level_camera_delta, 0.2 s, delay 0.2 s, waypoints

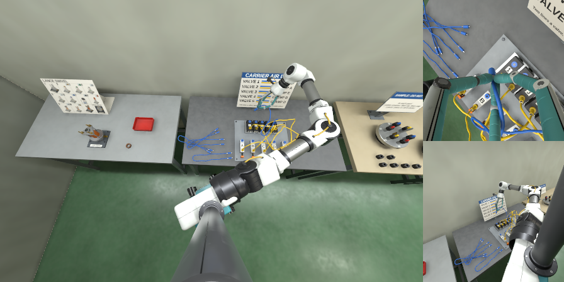R 331 855 586, -39 91 -12, 90 41 16, 1, tips 0 -8 201, 6 4 200, -3 6 200. Base. Head -28 69. Camera 1139, -1 93 36, 100 1 0

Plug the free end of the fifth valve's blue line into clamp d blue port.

R559478483500487493528t500524490i474484487m524482486 B500499500 E501500
